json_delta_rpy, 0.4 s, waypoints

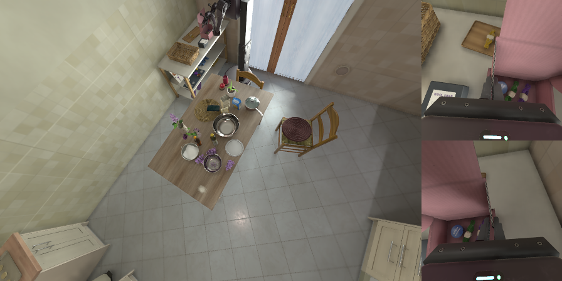R 620 -121 179, 60 4 -80, 6 -100 0, 9. L 595 86 180, 59 12 -80, 20 -98 0, 2. Base. Camera -1161 1734 1544, 34 -18 -92, -77 -61 -16

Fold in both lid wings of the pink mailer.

{"right": {"position": {"x": -2.4, "y": -0.1, "z": -1.1}, "rotation": {"roll": 0.4, "pitch": -1.4, "yaw": -0.4}, "grip": 0.00}, "left": {"position": {"x": -2.2, "y": -0.7, "z": -2.2}, "rotation": {"roll": 0.3, "pitch": -1.4, "yaw": -0.2}, "grip": 0.00}}
